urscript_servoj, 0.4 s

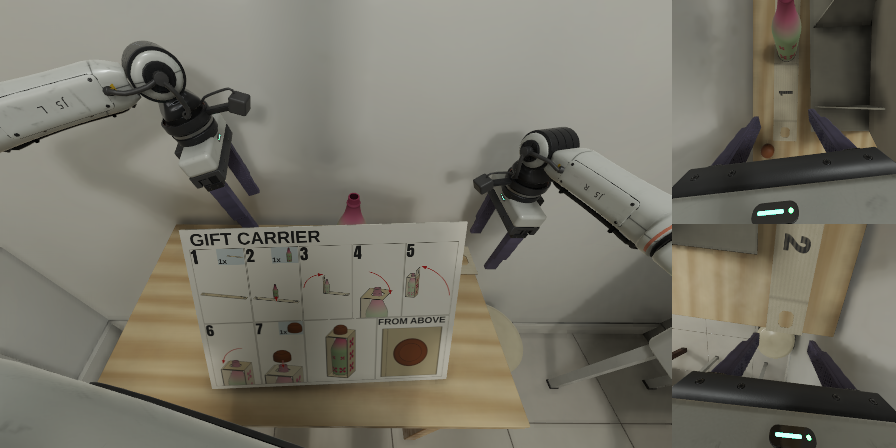R joints 72 19 -74 48 -109 85 -78, 610 -206 58, 0 0 -100, 97 25 0, 90. L joints 83 63 -81 102 -86 80 -28, 480 280 185, 10 -23 -97, -91 -40 0, 90. Torso joints 392. Base. Head 15 49. Camera 145 20 579, 64 17 -75, 26 -97 0
servoj([1.2482, 0.3373, -1.2914, 0.8367, -1.9042, 1.4885, -1.3547]) # right
rq_move(76) # right
servoj([1.4463, 1.1020, -1.4150, 1.7783, -1.5007, 1.4033, -0.4904]) # left
rq_move(76) # left
set_torso([0.392])
set_base([0.000, 0.000, 0.0000])
set_head([0.2592, 0.8513])

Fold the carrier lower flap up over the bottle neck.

servoj([1.2481, 0.3359, -1.2917, 0.8339, -1.9044, 1.4883, -1.3559]) # right
servoj([1.3558, 1.1810, -1.4655, 1.7034, -1.5799, 1.4000, -0.7443]) # left
set_head([0.2563, 0.8501])
